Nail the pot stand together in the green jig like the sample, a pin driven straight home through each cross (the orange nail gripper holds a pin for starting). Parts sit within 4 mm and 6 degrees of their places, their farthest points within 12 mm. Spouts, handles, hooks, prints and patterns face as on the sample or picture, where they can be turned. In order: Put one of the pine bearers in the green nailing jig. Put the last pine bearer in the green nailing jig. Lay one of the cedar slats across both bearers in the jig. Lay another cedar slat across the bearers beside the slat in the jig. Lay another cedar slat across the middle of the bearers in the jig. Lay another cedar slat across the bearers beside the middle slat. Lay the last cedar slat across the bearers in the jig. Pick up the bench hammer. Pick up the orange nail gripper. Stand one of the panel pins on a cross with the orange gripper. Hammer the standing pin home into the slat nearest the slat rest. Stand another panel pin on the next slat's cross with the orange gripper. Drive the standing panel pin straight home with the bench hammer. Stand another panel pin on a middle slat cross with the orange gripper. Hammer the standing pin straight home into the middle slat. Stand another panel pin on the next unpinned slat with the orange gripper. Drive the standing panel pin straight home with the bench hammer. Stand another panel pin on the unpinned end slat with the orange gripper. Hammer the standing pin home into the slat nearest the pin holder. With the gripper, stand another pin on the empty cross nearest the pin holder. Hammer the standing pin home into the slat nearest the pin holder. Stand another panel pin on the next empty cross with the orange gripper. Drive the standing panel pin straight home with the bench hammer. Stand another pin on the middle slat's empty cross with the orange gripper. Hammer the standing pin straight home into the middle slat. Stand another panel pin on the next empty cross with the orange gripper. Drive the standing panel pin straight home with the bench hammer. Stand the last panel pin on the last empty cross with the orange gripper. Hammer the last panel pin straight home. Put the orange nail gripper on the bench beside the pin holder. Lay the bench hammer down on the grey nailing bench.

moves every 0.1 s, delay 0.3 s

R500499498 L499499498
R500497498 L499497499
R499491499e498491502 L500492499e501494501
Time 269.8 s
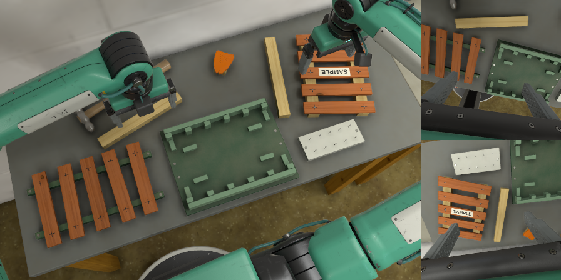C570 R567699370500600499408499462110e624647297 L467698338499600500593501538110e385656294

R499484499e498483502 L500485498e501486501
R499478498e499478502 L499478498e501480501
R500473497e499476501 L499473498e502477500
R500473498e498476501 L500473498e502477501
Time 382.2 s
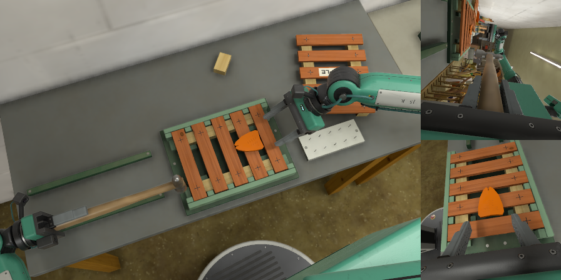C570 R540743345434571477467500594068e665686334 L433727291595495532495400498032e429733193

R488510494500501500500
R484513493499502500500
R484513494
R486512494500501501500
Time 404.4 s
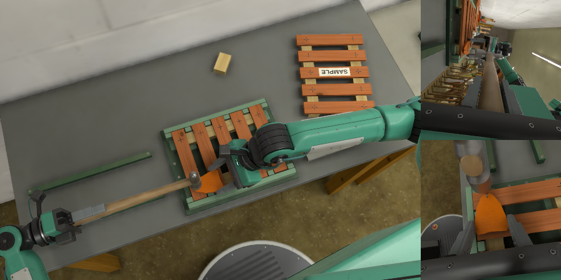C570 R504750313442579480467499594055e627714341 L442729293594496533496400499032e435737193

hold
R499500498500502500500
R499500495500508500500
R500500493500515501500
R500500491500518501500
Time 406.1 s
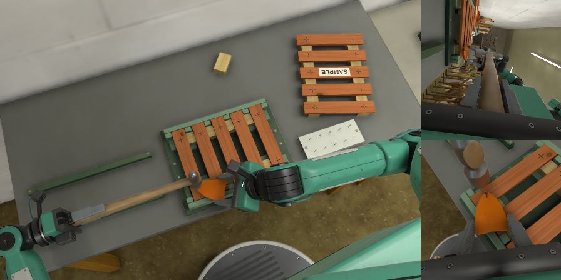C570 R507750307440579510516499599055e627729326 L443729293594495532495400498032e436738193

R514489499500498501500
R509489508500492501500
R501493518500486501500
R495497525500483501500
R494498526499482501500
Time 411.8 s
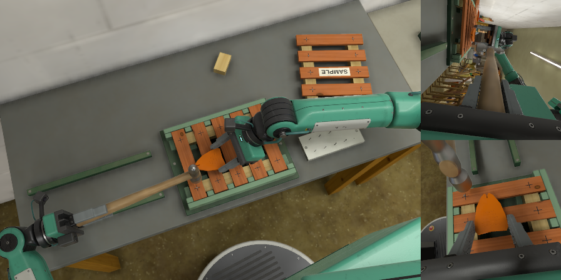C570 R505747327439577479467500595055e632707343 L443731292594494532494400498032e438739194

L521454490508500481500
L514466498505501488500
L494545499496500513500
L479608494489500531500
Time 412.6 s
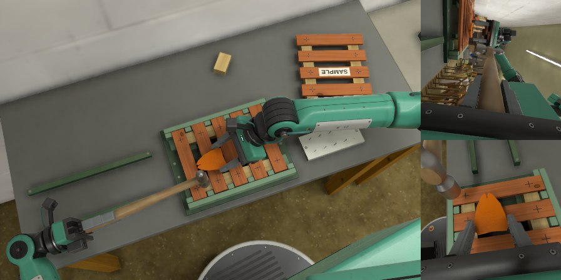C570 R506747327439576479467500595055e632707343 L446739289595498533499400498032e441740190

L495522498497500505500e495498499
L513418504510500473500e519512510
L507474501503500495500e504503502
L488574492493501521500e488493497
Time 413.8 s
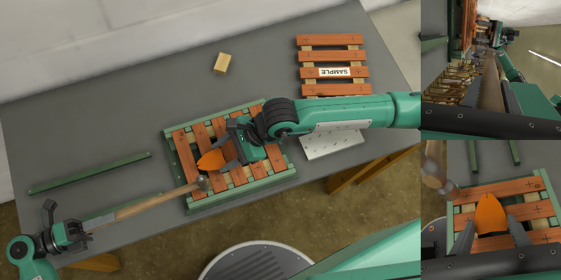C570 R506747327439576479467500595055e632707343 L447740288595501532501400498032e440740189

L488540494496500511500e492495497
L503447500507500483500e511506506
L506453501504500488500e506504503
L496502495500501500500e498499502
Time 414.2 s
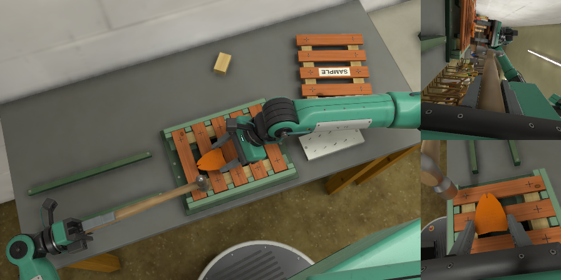C570 R506747327439576479467500595055e632707343 L446740288595499532500400498032e441740190

L492519496498500504500e496498501
L495507498e500501502
Le504503503
hold
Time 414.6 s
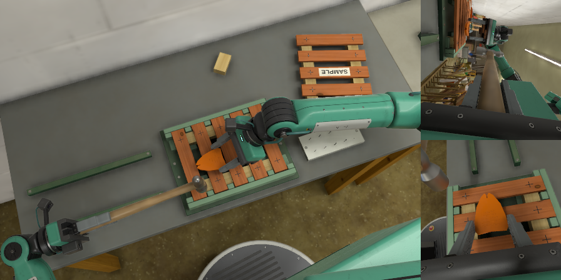C570 R506747327439577479467500595055e632707343 L445731288594491532492400495032e441740190

L503493500502500496500
L508478507503500491500
L514461514505500485500
L517452513506500482500
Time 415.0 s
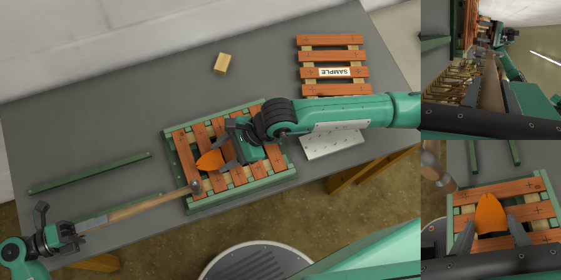C570 R505746327439577479467500595055e632707343 L444733287594493532494400496032e441740190

L513466507504500487500
L495545498496500512500
L479607491490500531500
L493527496497500507500
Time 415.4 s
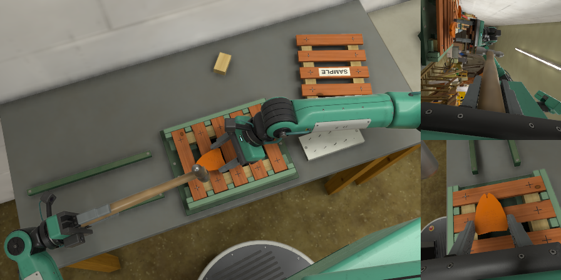C570 R505747327439577479467500595055e632707343 L448720292592476532478403491032e445743194

L515418504509500474500
L508470501503501494500
L487572491493501520500
L488541493495500512500
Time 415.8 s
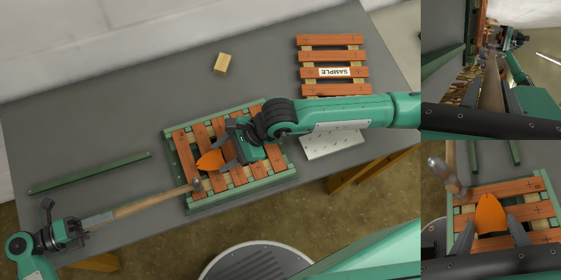C570 R505747327439577479467500595055e632707343 L445738291594493533494400497032e442741193

R498499499 L503447500507500483500
L505453500505500488500
L494502495500501499500
L491520495498500504500
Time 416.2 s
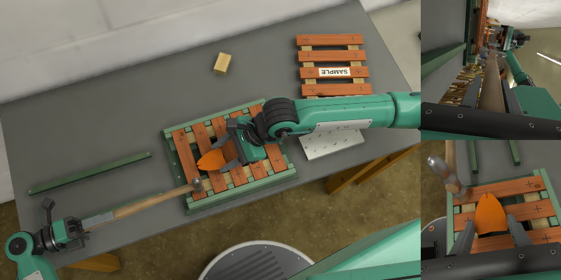C570 R505747327439577479467500595055e632707343 L445740291594495533496400497032e442741193

L495507498
L501498499502500496500
hold
hold
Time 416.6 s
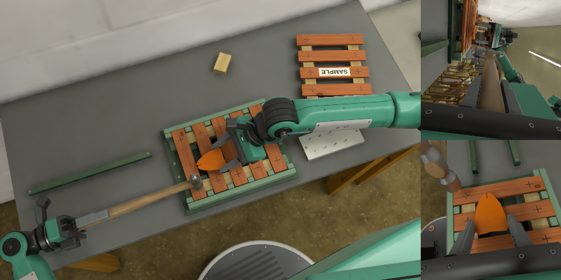C570 R506747327439577479467500595055e632707343 L444733290594493532494400497032e441741193

hold
hold
L501496499
hold
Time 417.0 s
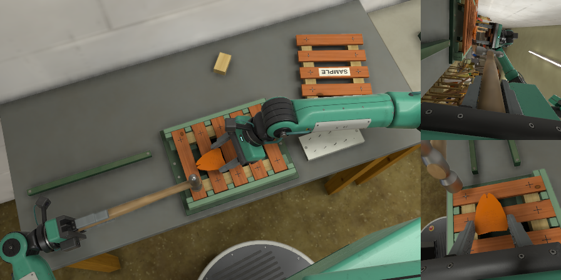C570 R505747327439577479467500595055e632707343 L444733290594492532493400496032e441741193

L501497500
hold
hold
L510479502503500491500
L518459504505500485500
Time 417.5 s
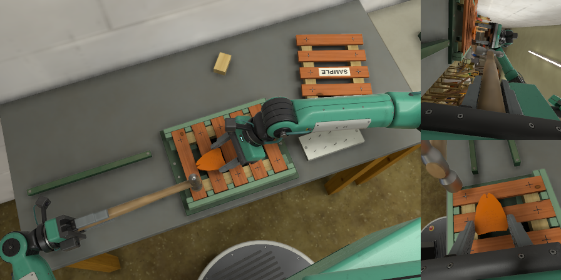C570 R505747327439577479467500595055e632707343 L444733290594492532493400496032e441741193

L520450505507500483500
L513466503505500488500
L495546498496500512500
L480609492489500531500
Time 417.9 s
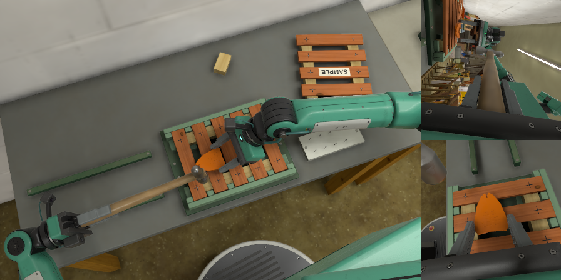C570 R505747327439577479467500595055e632707343 L448723292592479532480402492032e444743194

L493527496497500507500
L514417503510500474500
L508470501503500494500
L487573492493501520500
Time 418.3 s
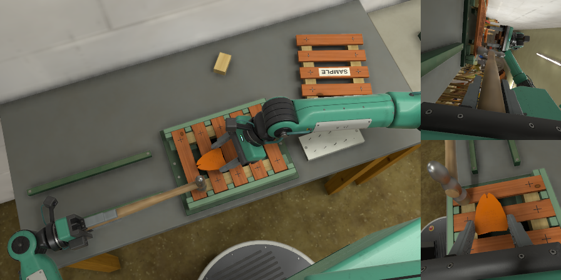C570 R505747327439577479467500595055e632707343 L445742291595498533499400497033e442741193

L488540494495501511500
L503447500506500483500
L505452500504500488500
L495502495501501499500
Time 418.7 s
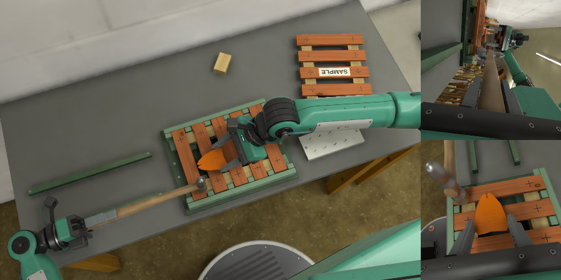C570 R506746327439576479467500595055e632707343 L445742291595498532499400497032e443742193

L491520495499500504500
L495507498500499500500
L500498499
hold
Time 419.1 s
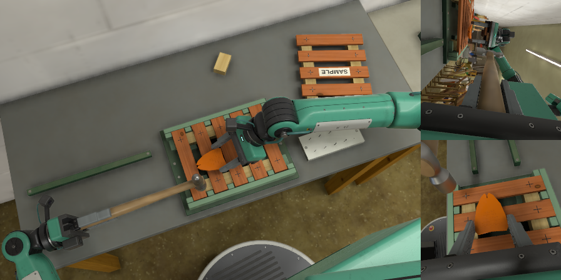C570 R506747327439576479467500595055e632707343 L445733290594491532492400496032e443742194

R503499500 L503496500
R512499502500501500500 L509493502
R524499504500503500500 L515489505
R537498506500505501500 L523485508
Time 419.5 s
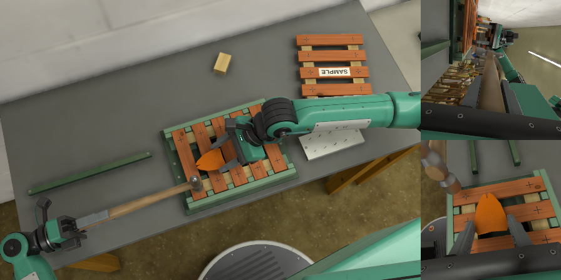C570 R505747327439577479467500595055e632707343 L444734290594492532493400496032e442741193

R546499509500507501500 L527483509501501496500
R550499510500507501500e549473485 L524485507
R551499510500507500500 L516488505
R551499511500507500500 L508493502502500497500
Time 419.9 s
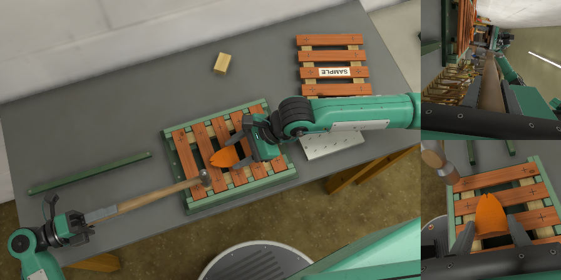C570 R517746329438576483473500596055e642704341 L451730293594492533493400496032e444742194

R551499510500507500500
R551499510500507500500
R552499510500507500500
R551499510500507500500
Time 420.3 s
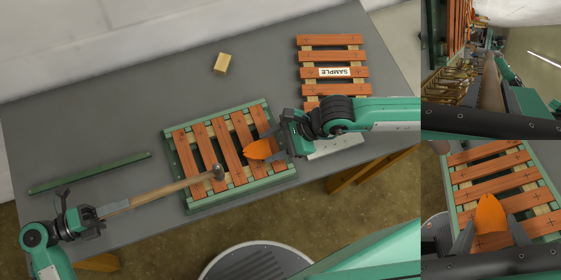C570 R539746334436576490483499599055e663692333 L457726295594491532492400496032e447744195

R551499510500507500500
R551499510500507501500
R551498510500508501500 L500497499
R552498511500508500500
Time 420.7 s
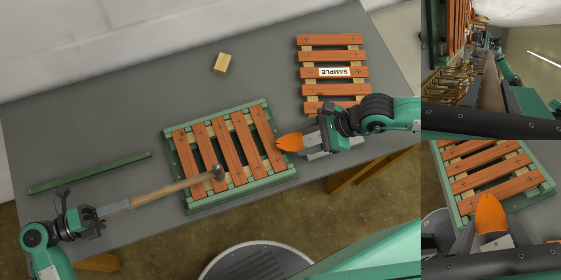C570 R561746339435576496494500600055e680674322 L457726295594491532492400496032e447744195

R551499510500507500500
R551499510500507500500 L500498499
R551499510500507500500
R551499511500507500500e508479476
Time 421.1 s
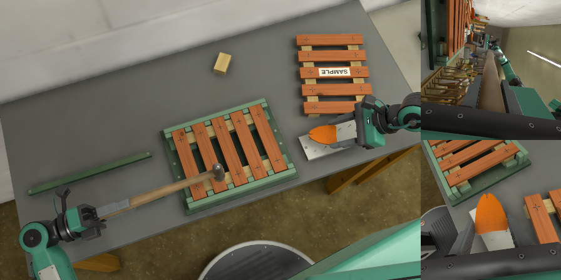C570 R583746344434575504506500600055e688654312 L457726295594491532492400496032e447744195

R549501510500507500500e509489474
R539511507500505501500e506499485
R526521504500503500500e502510498
R514524503
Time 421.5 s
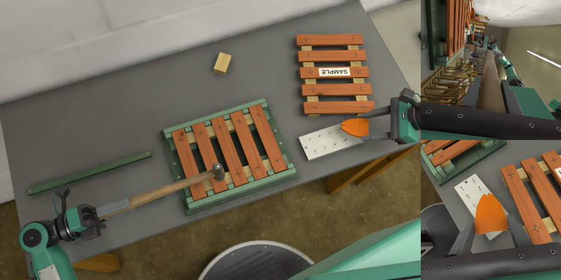C570 R605746349435575511516500599055e692640302 L457726295594491532492400496032e447744195

R507521502
R503513499
hold
hold
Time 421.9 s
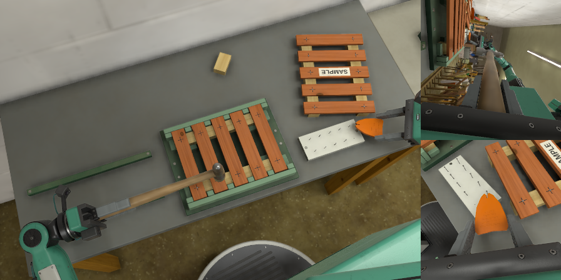C570 R615754352435575513520500598055e693643299 L457726295594491532492400496032e447744195

hold
hold
hold
R499499499 L499498499
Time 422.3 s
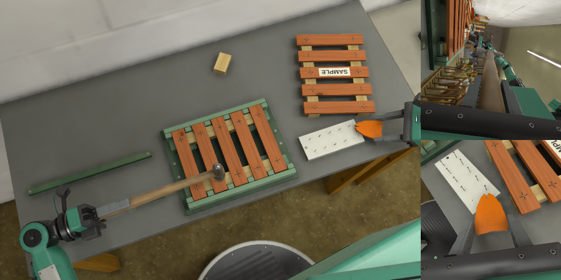C570 R615757351436575513520500598055e693645300 L457726295594491532492400496032e447744195

R498498498 L498499498
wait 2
R500499499
hold
R496500500500500499500
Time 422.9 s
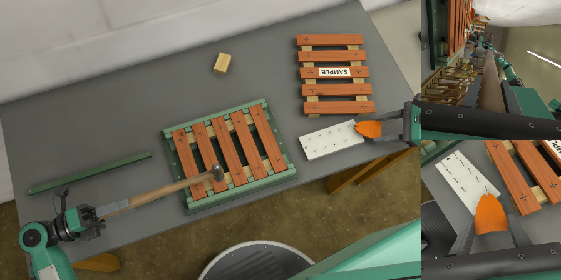C570 R615757351435575513520500598055e693645300 L456726295594491532492400496032e447744195

R489501501500500495500
R485501502499500494500
R485500502500500497500
R490499501
R493498500
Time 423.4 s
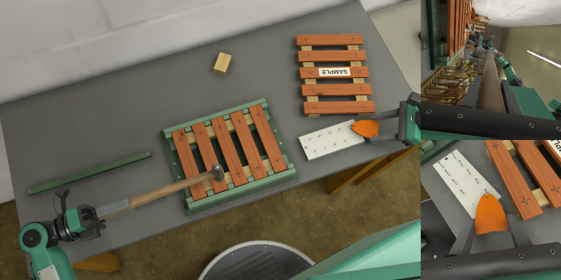C570 R612757352439578513520500598055e692645302 L457726295594491532492400496032e447744195

R495500498500500503500
R499501497501500505500
R501501496501500506500
R503500496501500504500
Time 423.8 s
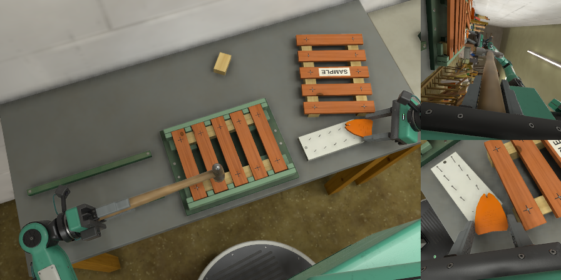C570 R609758353439578513520499598055e691646305 L457726295594491532492400496032e447744195

R504500498501499502500
R504499500500499501500
R501499501
R497498502500500499500
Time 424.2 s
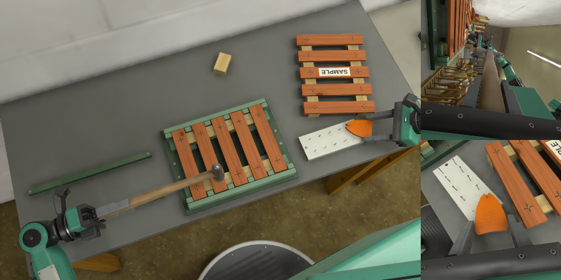C570 R609758352435574515521499598055e692647304 L456726295594491532492400496032e447744195

R495498500500500498500
R497499498
R500499496
R503499496501500502500
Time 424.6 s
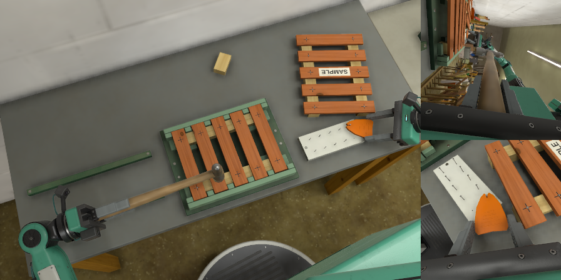C570 R609758353435575513519500598055e692647304 L457726295594491532492400496032e447744195

R505499497
R505499498
R505499498
R505499498
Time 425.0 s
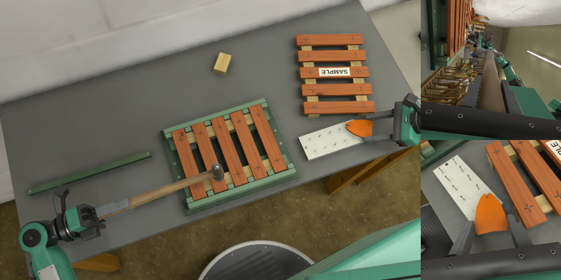C570 R609758352434574515521499598055e692647304 L456727295594491532492400496032e447744195

hold
hold
R503499499
R501498499
R500492499
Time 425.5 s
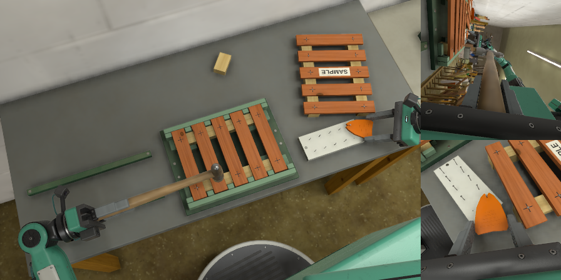C570 R609758352434573514520499598055e692647304 L456727295594490532491400496032e447744195

R501485499
R501477499
R499471498
R489474493500498500500
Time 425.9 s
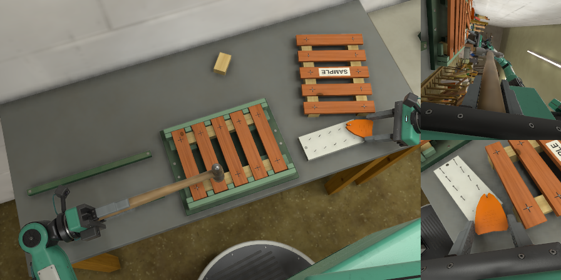C570 R609757353434574514520499598055e692647303 L457726295594491532492400496032e447744195

R471484487500495500500
R458493484500493500500
R452497483500492500500
R451499482500491500500
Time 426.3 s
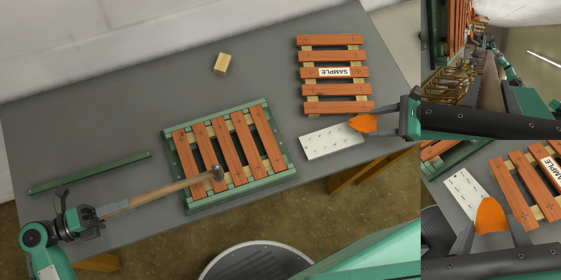C570 R607747351434574513519499598055e693641300 L457726295594491532492400495032e447744195

R451499480500491500500
R451499480500491500500
R451499481500492500500
R451500481500492500500
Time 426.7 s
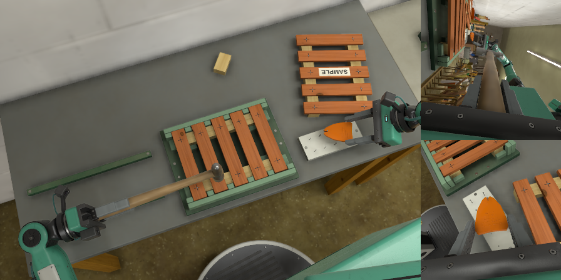C570 R588746345433574505507499600055e690647309 L456727295594491532491400496032e447744195

R451499481500491500500
R451499481500491500500e475548523
R451499480500492500500
R451499480500492500500
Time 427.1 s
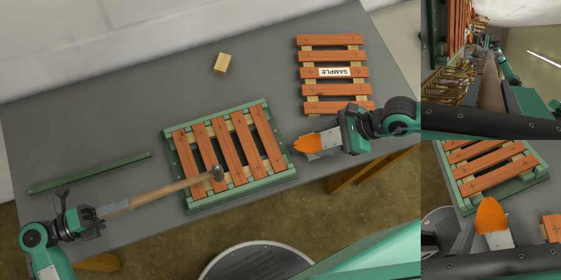C570 R567746337433574496494500600055e685665317 L456726295594491532492400496032e447744195

R452499480500491500500
R453499481500491500500
R457499483500492500500
R466499486500494500500
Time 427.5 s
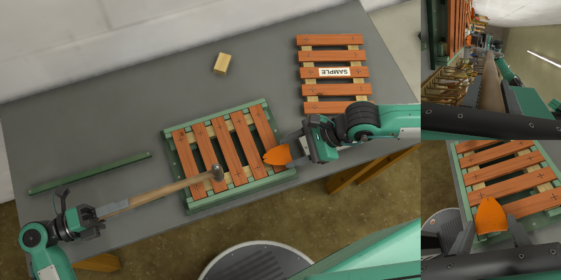C570 R546746329434574488482500598055e673685326 L456726295594491532492400496032e447744195

R476499489500496500500
R488499494
hold
hold
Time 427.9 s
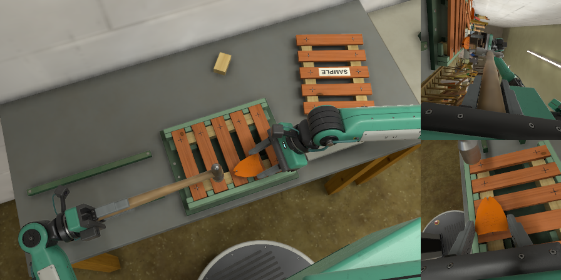C570 R528746322437575480470500595055e656701333 L456727295594490532491400496032e447744195

hold
hold
hold
R501500499
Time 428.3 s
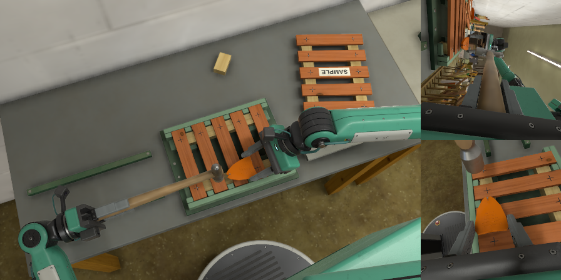C570 R525746321437575479469500595055e653703334 L456726295594490532491400496032e447744195

L501497499
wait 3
Le492495496
Le480488490
Le473483487
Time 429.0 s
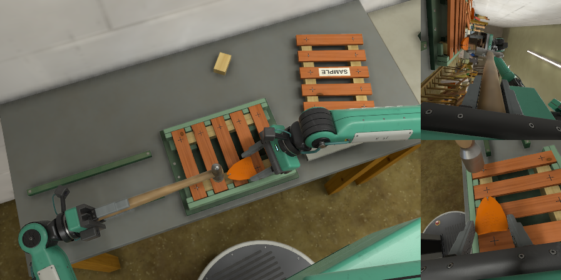C570 R525746321437575479469500595055e653703334 L456726295594491532491400496032e447744195

Le471481488
Le471479490
Le472478492
Le477481495
